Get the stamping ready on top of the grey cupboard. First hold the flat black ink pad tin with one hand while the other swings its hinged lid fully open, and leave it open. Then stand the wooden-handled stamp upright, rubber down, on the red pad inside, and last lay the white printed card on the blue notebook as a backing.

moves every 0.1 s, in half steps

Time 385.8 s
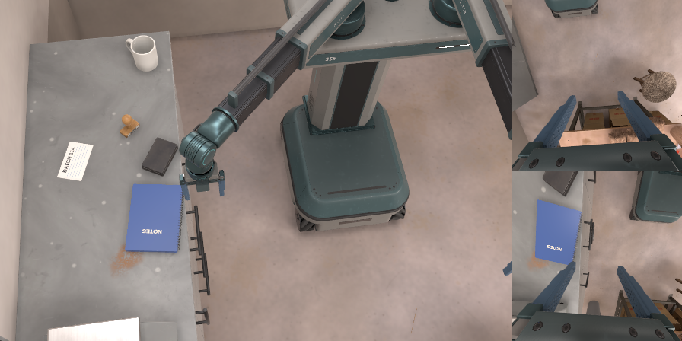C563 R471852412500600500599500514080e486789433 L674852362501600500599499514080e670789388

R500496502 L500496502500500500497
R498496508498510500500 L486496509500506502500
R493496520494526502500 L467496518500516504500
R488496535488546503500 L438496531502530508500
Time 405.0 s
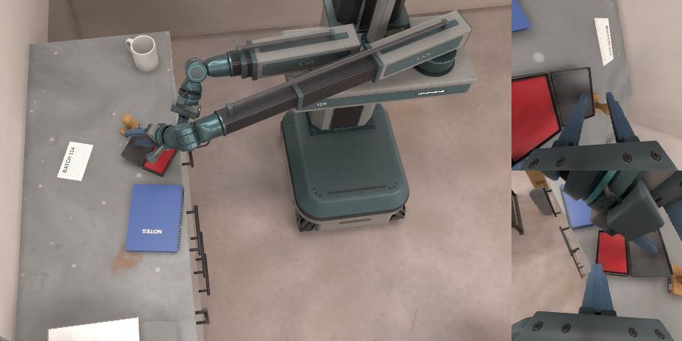C563 R444892472473572436408500539000e486847518 L410885474427560532445420523036e479847466

R502502498502500500510 L500506498498500496500
hold
hold
hold
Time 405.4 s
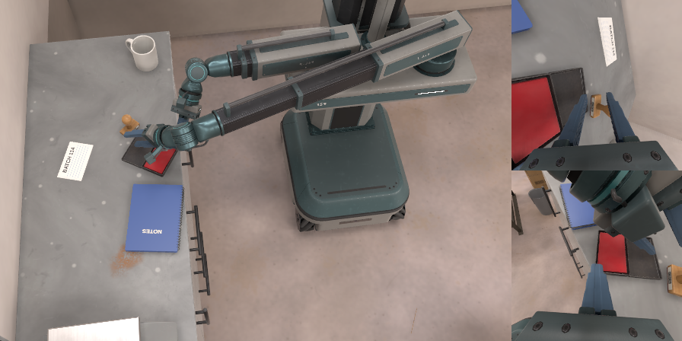C563 R444892472473572436408500539003e486847518 L410886474428562531443421524036e478847466

hold
hold
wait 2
R500496500 L502492500
R500484500e496484498 L502480500e500484500
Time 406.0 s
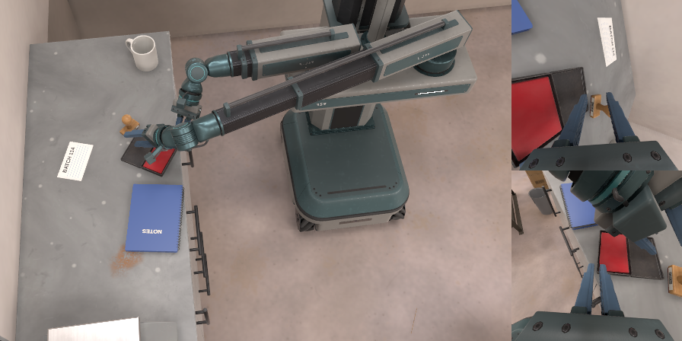C563 R444892472473573437408500539010e486847518 L410885474428562531443421524036e479847466

R500466500e496468498 L502462500e500468500
R504448500e498456500 L502446500e502456500
R504438500e500452504 L502436500e504452498
R502438502e500452504 L502436500e504452498
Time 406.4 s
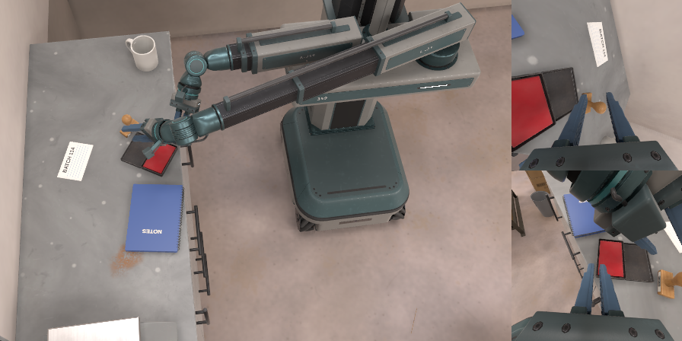C563 R444884472473572436408500539010e486839518 L410877474427561531444421524036e479839466

R502442502e498454502 L502442500e502454500
R502448500e496454498 L502450500e496454502
R502462500e494458494 L500462502e492458502
Re494478496 L500478502e494478502
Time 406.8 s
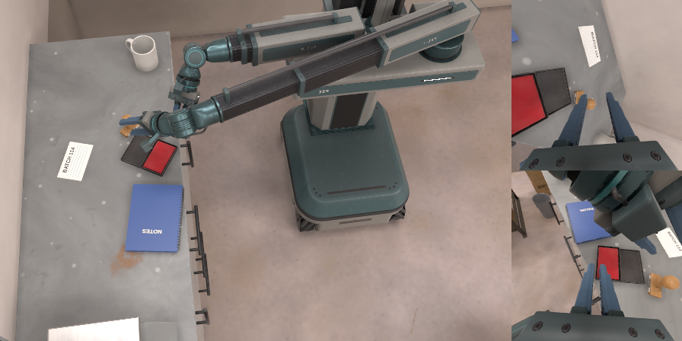C563 R444874472473573437408500539010e486829518 L410867474428562531443421524036e479829466

Le498494502
hold
R502496500
hold
R496498502502498502513 L508496496500498500500
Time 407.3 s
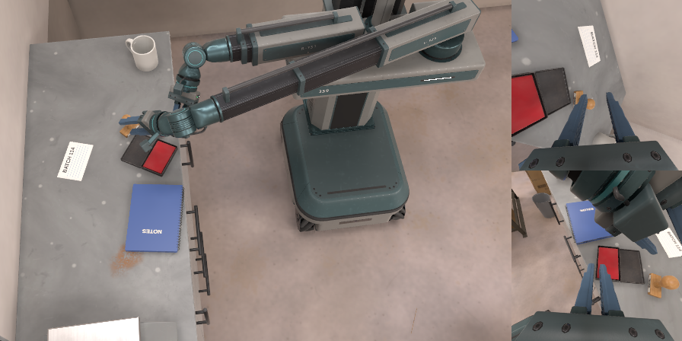C563 R444875472473573437408500539010e486829517 L410867474428562531443421524036e479829466

R474508505512488505500 L523496481500496498500
R446518507523478511532 L542498460500492498500
R416528508528474509500 L561498439500490498500
R396532511530480502540 L576498426500488500500
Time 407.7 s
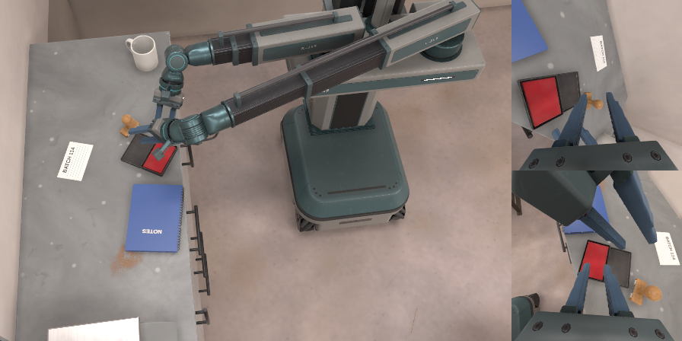C563 R431879473478581446403490524033e473828514 L420868464427563527441422520036e486828462

R385532514528492495531 L584498418500486500500
R389528514525506487528 L586498416498486500500
R398520511519518483500 L588498413498484500500
R414512508513524483500 L588496413500484500500
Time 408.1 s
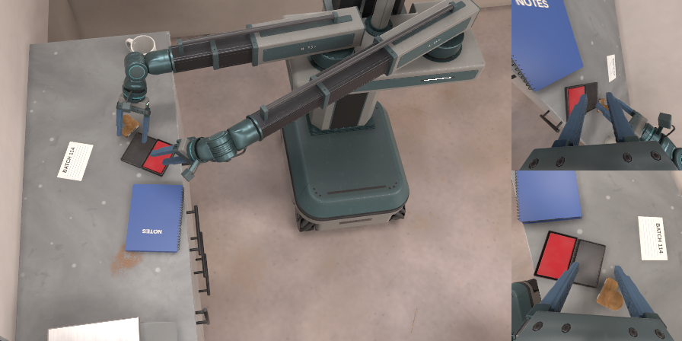C563 R408886475484591461404495528068e446828507 L438868446424563518439422514036e504828452

R436506505509524486500 L588496415500484500500
R456504504505520490500 L588496413500486500500
R478498503 L586496416500486500500
R494496502500504500500 L582494420500486500500
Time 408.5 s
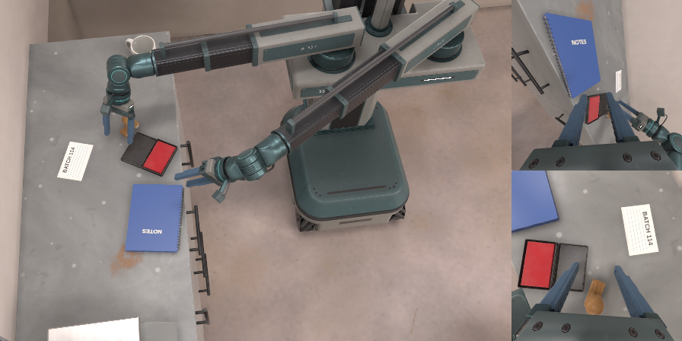C563 R400887476486593466408500538068e434828504 L453868430423563511438422508036e521828441

R502494500500502500500 L573494430500488502500
L561494441500490502500
L544496456500492500500
R502496502 L533496470500494500500
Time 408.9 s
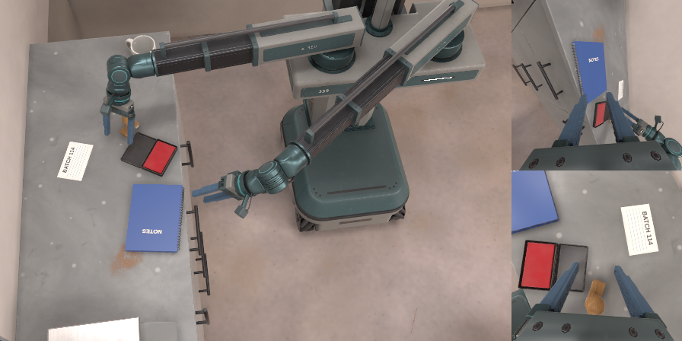C563 R400887476486593466408500539068e434828504 L467867417422562505438421503036e533828433

L517496485
hold
hold
hold
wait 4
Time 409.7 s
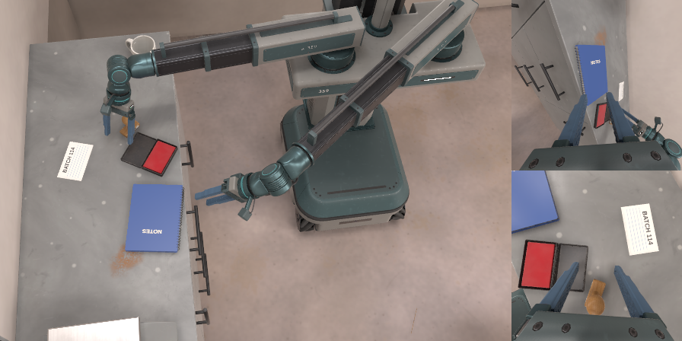C563 R400887476486593466408500539068e434828504 L468867416422562505438421503036e535828432

R507494520500500500495
R514494537500500500486
R521494551
R523494553500500502500 L502496502
